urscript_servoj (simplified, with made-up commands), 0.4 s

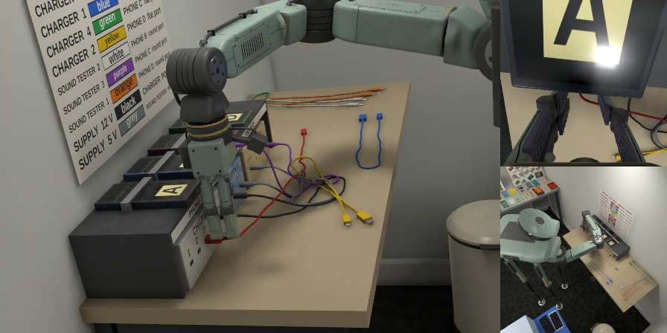R joints -24 101 -89 98 101 -90 72, 367 501 867, 1 0 -100, 78 -63 0, 39. Torso joints 618. Base. Camera -564 892 1360, 83 -40 -38, -49 -86 -17
servoj([-0.4276, 1.7673, -1.5480, 1.7173, 1.7611, -1.5634, 1.2586])
rq_move(172)
set_torso([0.618])
set_base([0.000, 0.000, 0.0000])

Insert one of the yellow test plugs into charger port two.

servoj([-0.3044, 1.7976, -1.4024, 1.9094, 1.8383, -1.6557, 0.8095])
rq_move(166)
